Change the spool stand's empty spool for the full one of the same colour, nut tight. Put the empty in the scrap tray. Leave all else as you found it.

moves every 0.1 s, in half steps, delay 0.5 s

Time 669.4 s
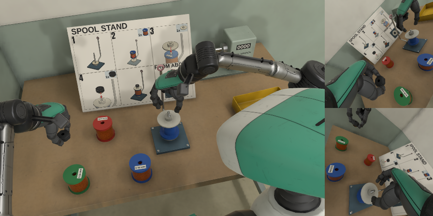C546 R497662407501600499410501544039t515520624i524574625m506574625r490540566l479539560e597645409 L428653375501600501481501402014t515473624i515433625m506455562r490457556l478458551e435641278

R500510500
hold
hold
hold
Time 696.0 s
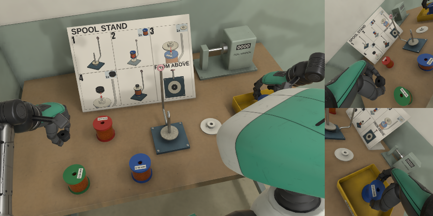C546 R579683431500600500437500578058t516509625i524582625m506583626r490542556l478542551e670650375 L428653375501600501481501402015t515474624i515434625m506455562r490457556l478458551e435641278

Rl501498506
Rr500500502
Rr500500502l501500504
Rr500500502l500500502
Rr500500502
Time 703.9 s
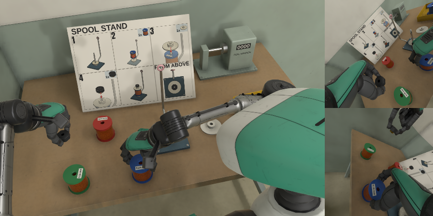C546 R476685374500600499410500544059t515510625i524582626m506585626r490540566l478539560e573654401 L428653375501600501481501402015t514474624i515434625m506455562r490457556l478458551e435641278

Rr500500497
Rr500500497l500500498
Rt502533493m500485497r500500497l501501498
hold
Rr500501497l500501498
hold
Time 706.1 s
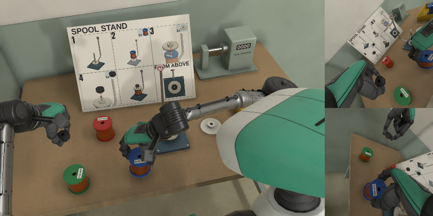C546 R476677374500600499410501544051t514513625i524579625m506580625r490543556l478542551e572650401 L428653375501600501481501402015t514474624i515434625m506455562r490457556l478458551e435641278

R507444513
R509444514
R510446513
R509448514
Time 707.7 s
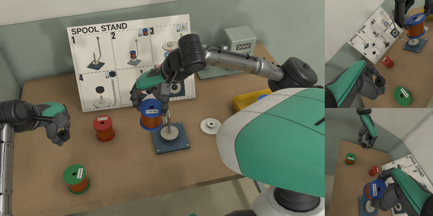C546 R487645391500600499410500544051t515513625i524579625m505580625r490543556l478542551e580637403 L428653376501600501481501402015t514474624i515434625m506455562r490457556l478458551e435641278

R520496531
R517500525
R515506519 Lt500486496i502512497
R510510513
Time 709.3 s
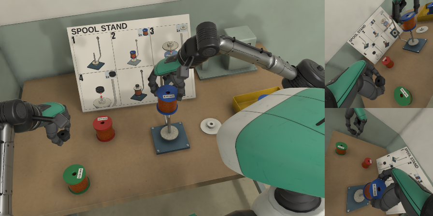C546 R497649407502600500410502544051t514513625i524579625m505580625r490543556l478542551e592642408 L428653375501600501481501402014t513473624i515433625m506455562r490457556l478458551e435641278

R500500497
hold
hold
R500500497
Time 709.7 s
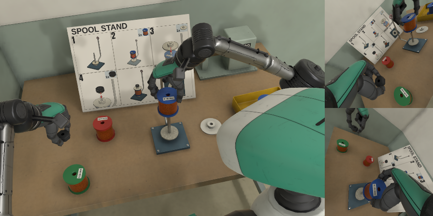C546 R497651407507600499410507544051t514513625i524579625m505580625r490543556l478542551e590642407 L428653375501600501481501402014t514473624i515433625m506455562r490457556l478458551e435641278

R500504497
R500508500
R500508500
R500508500
R500508500
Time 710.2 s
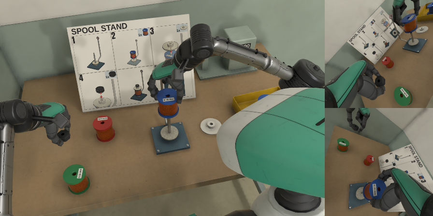C546 R497652407508600499410508544051t514513625i524579625m505580625r490543556l478542551e589641407 L428653375501600501481501402014t514473624i515433625m506455562r490457556l478458551e435641278

R501508499
R501508499
R501508499
R501508499
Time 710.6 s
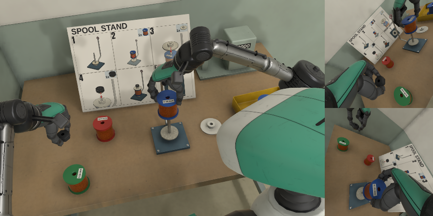C546 R497654407508600499410508544051t514513625i524579625m505580625r490543556l478542551e589643407 L428653375501600501481501402014t514473624i515433625m506455562r490457556l478458551e435641278

R501508499
R500508500
R500508500
R500506497
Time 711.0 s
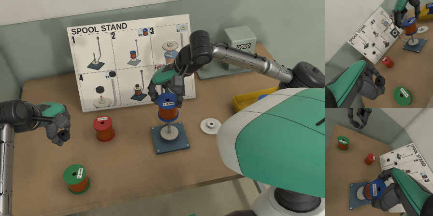C546 R497656407508600499410508544051t514513625i524579625m505580625r490543556l478542551e590644407 L428653375501600501481501402014t514473624i515433625m506455562r490457556l478458551e435641278

R499506499
R500508500
R500510500e504500501
R500508500e504498501
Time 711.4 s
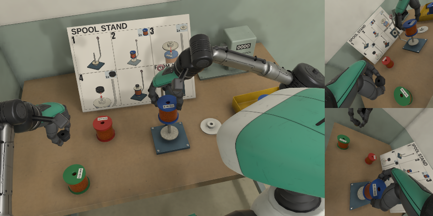C546 R497659407508600499410508544051t514513625i524579625m505580625r490543556l478542551e590646408 L428653375501600501481501402014t514473624i515433625m506455562r490457556l478458551e435641278

R500506500 Lt503486496
R500508497
R500510497
R500510500
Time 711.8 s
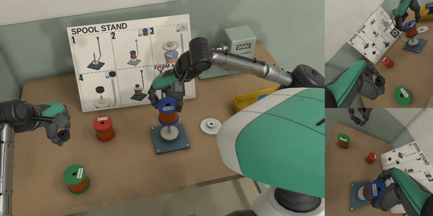C546 R497661407508600499410508544051t514513625i524579625m505580625r490543556l478542551e591647408 L428653375501600501481501402014t514473624i515433625m506455562r490457556l478458551e435641278

R500510500 Lt500487497
R500510500
R499510499
R499508499
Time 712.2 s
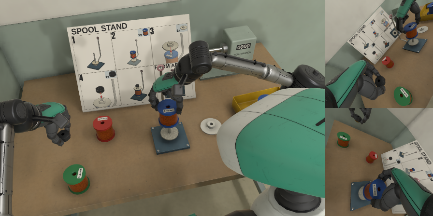C546 R497663407508600499410508544051t514513625i524579625m505580625r490543556l478542551e592647408 L428653375501600501481501402014t515473624i515433625m506455562r490457556l478458551e435641278

R500508497
R500508497
R501508499
R500508500
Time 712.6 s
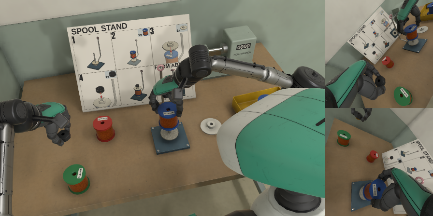C546 R497666407508600499410508544051t514513625i524579625m505580625r490543556l478542551e592649408 L428653375501600501481501402014t515473624i515433625m506455562r490457556l478458551e435641278

R500508500
R500508500
R501508499
R499508499
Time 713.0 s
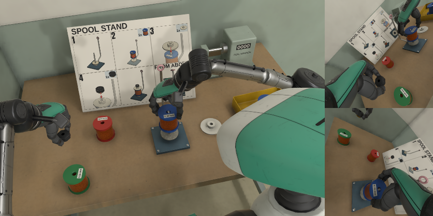C546 R496669407508600499410508544051t514513625i524579625m505580625r490543556l478542551e593650408 L428653375501600501481501402014t515473624i515433625m506455562r490457556l478458551e435641278

R499508499
R500508500
R500508500
R501508499t504533492i498485498m501487497
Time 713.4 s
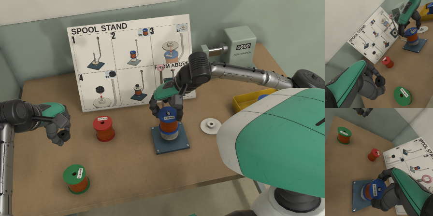C546 R496671407508600499410508544051t514513625i524579625m505580625r490543556l478542551e593652408 L428653375501600501481501402014t515473624i515433625m506455562r490457556l478458551e435641278

R500508497
R499508499
R499508499
R499506499
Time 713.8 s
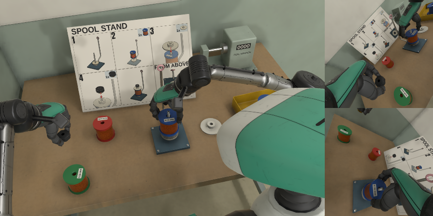C546 R496673407508600499410508544051t514513625i524578625m505580625r490543556l478542551e594653408 L428653375501600501481501402014t515473624i515433625m506455562r490457556l478458551e435641278

R499504499
R499502499
R500502497
R500502497
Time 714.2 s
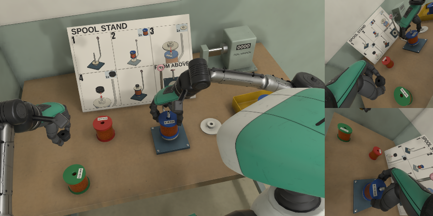C546 R496676407508600499410508544051t514513624i523579625m506580625r490543556l478542551e594654408 L428653375501600501481501402014t515473624i515433625m506455562r490457556l478458551e435641278

R500504497
R500496500
hold
R499498499
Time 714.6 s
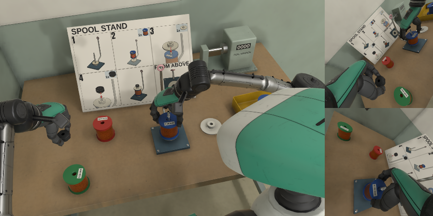C546 R496677407508600499410508544051t514513624i523579625m506580625r490543556l478542551e594655408 L428653375501600501481501402014t515473624i515433625m506455562r490457556l478458551e435641278

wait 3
R499500499t504529494i499486498m500488498
Rt502513498i499494499m500495499
Rt500499500i500501500m500501500
R500500497
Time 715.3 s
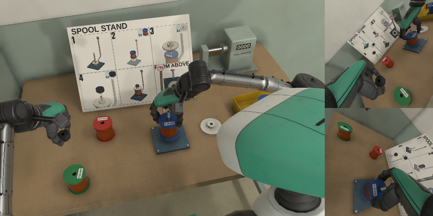C546 R496677407508600499410508544051t515513624i524579625m506580625r490543556l478542551e594655408 L428653375501600501481501402014t515473624i515433625m506455562r490457556l478458551e435641278

Rt500499500i500502500m500502500
Rt500499500i500502500m500502500
Rt500497500i500504500m500504500
Rt501492500i500509500m500509500r500498504l501498502
Rt501489500i500512500m500512500l500499503
Rt501492500i500508500m500507500r500498507l501498506
Rt500497500r500500504l500499504
Rr500500504l500500503
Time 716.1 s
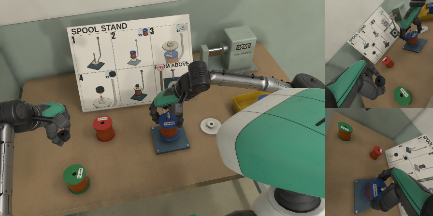C546 R496677407508600499410508544057t514510624i524581625m506582625r490543556l478542551e594655408 L428653375501600501481501402014t515473624i515433625m506455562r490457556l478458551e435641278

Rl500500502 Lt499487496i502513496
Rr500500502
hold
Rr500499501l500500501
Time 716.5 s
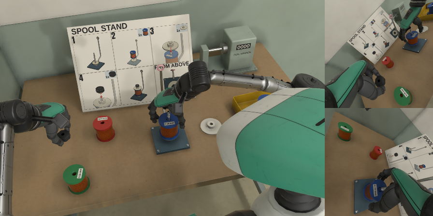C546 R496677407508600499410508544078t515500624i524593625m506593625r490541560l478540555e594655408 L428653375501600501481501402014t515473624i515433625m506455562r490457556l478458551e435641278

Rr500499501 Lt502486497i502513497
R500498500
R500490500
R500478500
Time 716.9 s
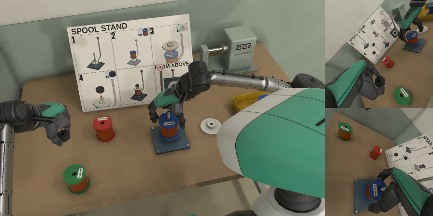C546 R496677407508600499410508544078t515500624i524593625m506593625r490541564l478539558e594655408 L428653375501600501481501402014t513474624i515433625m506455562r490457556l478458551e435641278

R501466499
R500458497
R501452499
R503448500t500501500i500499500m500499500
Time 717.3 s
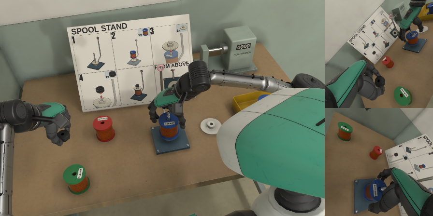C546 R496677407508600499410508544078t515500624i524593625m506593625r490540566l478539559e594655408 L428653375501600501481501402014t513473624i515433625m506455562r490457556l478458551e435641278

R507448504500500503500t500506500i500493500m500493500 Lt503487497
R514452505t500512500i500488500m500488500
R530466509500500503500t500511500i500488500m500488500
R546484516t500511500i500488500m500488500
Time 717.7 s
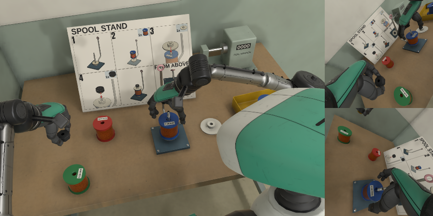C546 R496671407508600499410508544078t515500624i524593625m506593625r490540566l478539559e593652408 L428653375501600501481501402014t513473624i515433625m506455562r490457556l478458551e435641278

R561498520500500503500t500510500i500495500m500495500e561508509
R568500518500500503500t500508500i500495500m500495500
R571500518500500503500t500503500i500497500m500496500
R567500520500500503500t500499500i500499500m500499500
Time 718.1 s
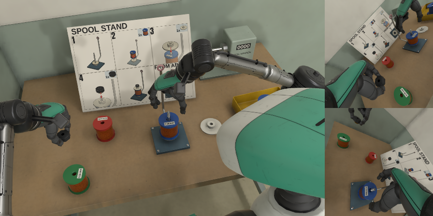C546 R498660407507600499410507544066t515506625i524586625m506587625r490540566l478539559e592648408 L428653375501600501481501402014t514473624i515433625m506455562r490457556l478458551e435641278

R561506520500500503500t501509498i500494499m500495499r500500499l501500499
R557514516500500503500t500501500i500499500m500499500r500500501l501500500
R548532513500500503500t501510498i500495499m500494499r500500499l500500499
R538550512t499497500i500502500m500501500r500500501l500500501
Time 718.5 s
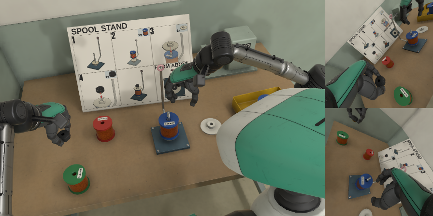C546 R510659411504600499410504544043t515519625i524576625m506576625r490540566l478539559e604649410 L428653375501600501481501402014t515473624i515433625m506455562r490457556l478458551e435641278

R530560509
R524562507500500500500t499495501
R518562504t500498501e541522484
R514560503
